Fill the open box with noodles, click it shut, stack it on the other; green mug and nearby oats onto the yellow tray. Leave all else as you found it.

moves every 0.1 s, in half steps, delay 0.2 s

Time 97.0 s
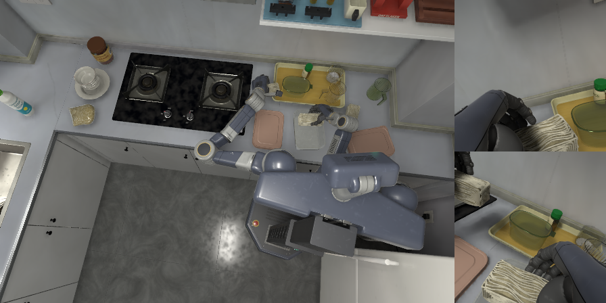C573 R598822390463593501501500600046t515514624i521576626m504575625r487575621l473584610e595814302 L541805425536590525509524403045t516486625i521428625m503423625r487424622l472415609e470775330

Rl500501500 Lm501503500
Rt500505499
R504498496l500501500 L504498498t500494500i500501500
Rt500504500 Lm500504499
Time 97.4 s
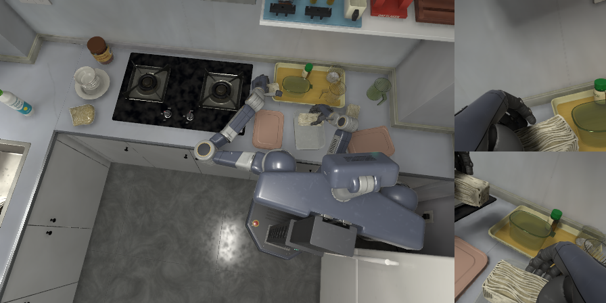C573 R598822390463593501501500600046t516514624i520576626m504575625r487575621l473585610e595814302 L541805425536590525509523403046t515487624i521427625m504423626r487424622l472415609e470775330

Rl500501500 L504498496
L502498496
Rl500501500 Lt499496500i500499500m500503499
R500502498 Lt499497499
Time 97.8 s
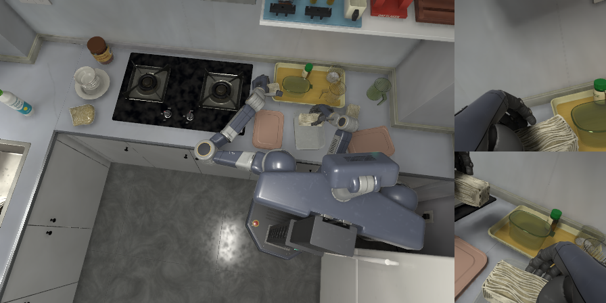C573 R598822390463593501501500600046t515514625i520576626m504575625r487575621l473586610e595814302 L542805425536590525509523403045t516486625i521428625m504423626r487424622l472415609e470776331

R502520500500498502500
R502540502500496504500 Lt500496500
R504550504500494506500t500506499l500501500 Lt500494500
R504550504500494506500 Lt500493500i500501500r500501500
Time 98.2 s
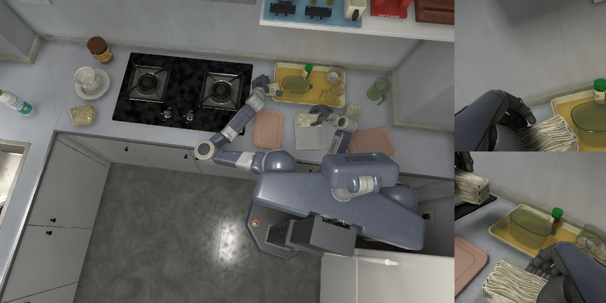C573 R598826391461592500500500600047t515514625i520576626m504575625r487575621l472587610e597816301 L541805425536590525509523403046t515487624i521427625m504424625r487424622l472415609e470776331

R502544502
R502536500l500501500e504508488 Lm500504499
R500530498 Lt500495500
R500528498 Lt499497500i500499500
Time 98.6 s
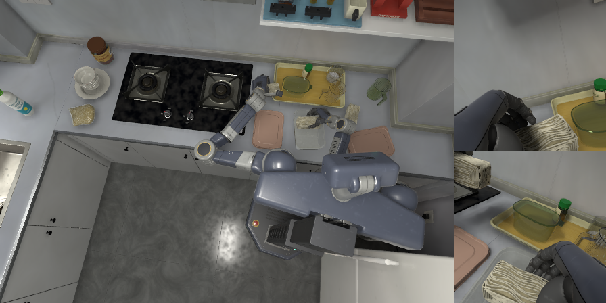C573 R599836392459591498497500600046t515514624i520576626m504575625r487575621l472588609e600819298 L542805425536590525509523403045t516485625i521428625m504423625r487424622l472415609e470775331

R500528500t500505500i501497499l500501500 Lm500503500
R502526500 Lt499497500
R502514498
Rt500508500i500496500m500497500 Lt500496499
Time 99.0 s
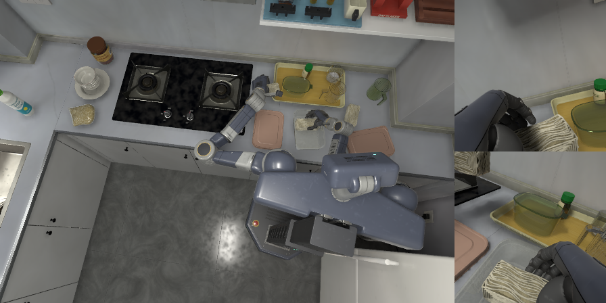C573 R598843392459591498497500600046t515514625i521575625m504575625r487575621l472589609e601821296 L541805425536590525509523403046t515486625i521427625m503423626r487424622l472415609e470775331

Rt500509499 Lt500495499
Lm501503499
Rt500506499i500497499m500498499
Rt500501500i500499500m500499500
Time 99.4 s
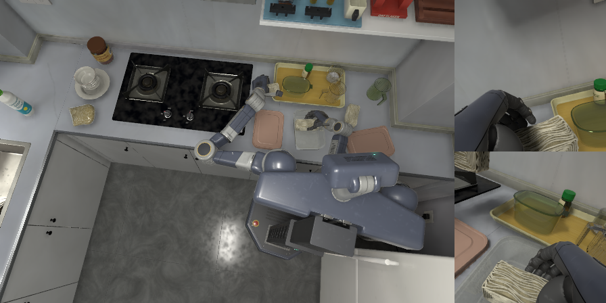C573 R598843392459591499497500600045t515515625i521576626m504575625r487575621l472589609e602821296 L541805425536590525509523403046t516486624i521427625m504423626r487424622l472415609e470776331

Rt500499500i500501500m500501500r500501500
Rt500497500i500502500m500502500r500503500l500502499 Li500501500m500504499
Rt500497500i500504500m500504500r500504500l500504499 Lt500494500
Rt500496500i500505500m500505500r500505500l500505498
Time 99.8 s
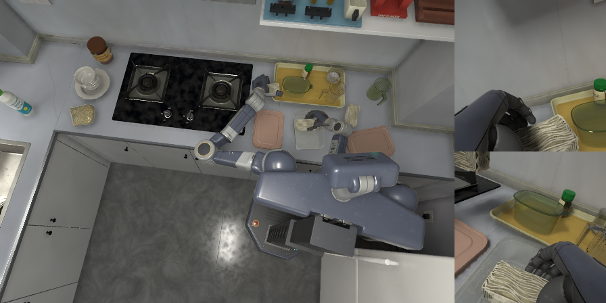C573 R599843392459591499497500600049t515513625i521577626m504576625r487576621l473589609e602821296 L541805425536590525509523403046t516486624i521427625m504423625r487424622l472415609e470776331

Rt500494500i500508500m500508500r500508500l499507497 Lt499495500
Rt500498500l499504499
Ri500503500l499502499 Lt499496499i500499500m500503499
Rl500499500
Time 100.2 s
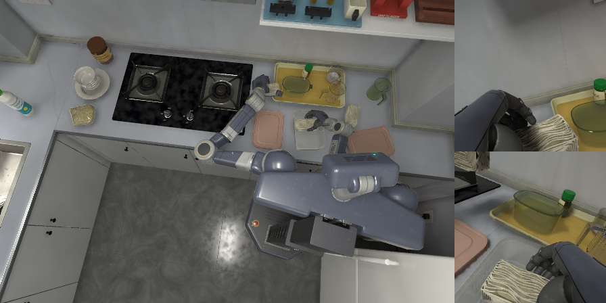C573 R599843392459591499497500600062t515507625i521585626m504584625r487584621l473592608e602821296 L541805425536590525509523403045t516486625i521428625m504423625r487424622l472415609e470776331

R500496498l500496501 L504498496t500497500
R500478498l500495501 L510500490500502500500t500496500
R502456498 L519502481502502498500t500494500i500501500
R502440496502498500500 L531506469502502498500t500493500r500501500e504514498
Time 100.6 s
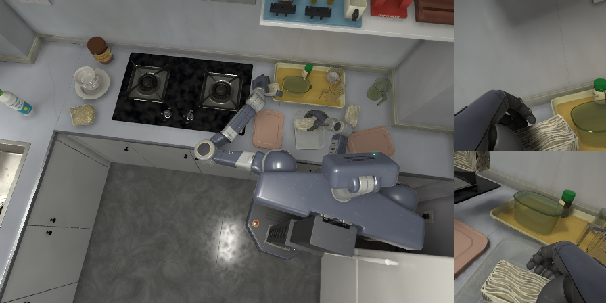C573 R598840392459591499497500600062t515508625i521585626m504585625r487585621l472588609e601820297 L543806424537590525508524403046t516486625i521427625m504424625r487424622l472415609e470776331

R502436496502494500500 L541510461500502498500m500504500e504514502
R502438498504488500500 L548510456500504498500
R506446500504482498500e491474538 L550510454500504498500t499496499m500504499
R516464501506480498500 L552512454t499497499i500499500
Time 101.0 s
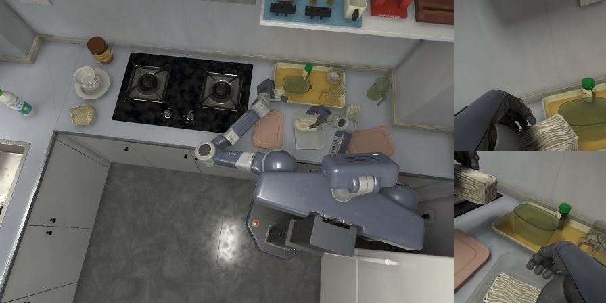C573 R599828392459591498492498600062t515508625i521585626m504585625r487585621l472587609e599816303 L550808417539589525507524403045t516485625i521428625m503423626r487424622l472415609e471780330

R528482503506478498500 L552512454500504498500t499498499m501503499
R546496508506474496500 L552512454
R562502510508470496500 L550510454500504498500t499495500e516528511
R570506513510466496500 L550510454500504498500t500493500i500501500e517526515
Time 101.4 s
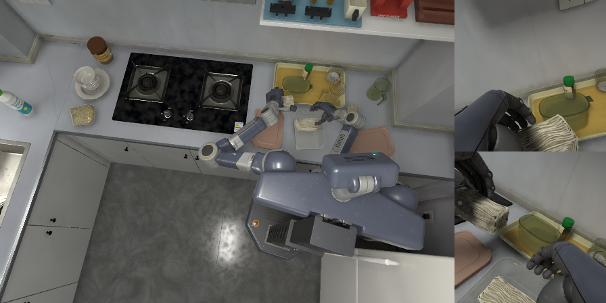C573 R605824393462592495475495597062t515508625i521585626m504585625r487585621l472587609e601813311 L561811407540588524505524403046t516487624i521427625m504424625r487424622l472415609e474788332

R572508513510466496500 L550512454500504498500t500492500m500503500r500501499e521530515
R574508511510466496500 L550512454498504498500e525532517
R574508511510466496500 L550512454500504498500t499495499m500504499e527532519
R572508513510466496500 L552512454500504498500t499497499i500499500m500504499r501500500e531534521
